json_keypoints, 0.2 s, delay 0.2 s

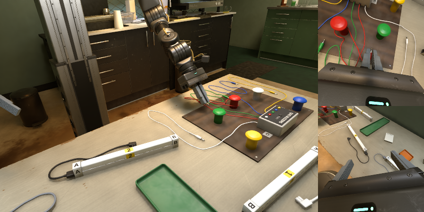R 423 -355 187, 71 47 -52, 68 -66 33, 110. L 565 244 50, 65 1 -76, 1 -100 0, 7. Base. Camera 956 -296 407, -67 54 -50, 65 76 -4
{"right": {"points": [337.8, -410.6, 249.9, 379.4, -311.7, 165.6, 467.2, -397.4, 208.7]}, "left": {"points": [487.7, 243.3, 142.0, 565.4, 230.9, 50.4, 565.0, 258.0, 50.4]}, "base": [0.0, 0.0, 0.000]}

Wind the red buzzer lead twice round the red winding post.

{"right": {"points": [338.2, -411.4, 249.5, 379.8, -312.4, 165.2, 467.6, -398.1, 208.3]}, "left": {"points": [434.3, 182.1, 149.0, 507.5, 152.4, 58.1, 512.6, 171.7, 58.1]}}
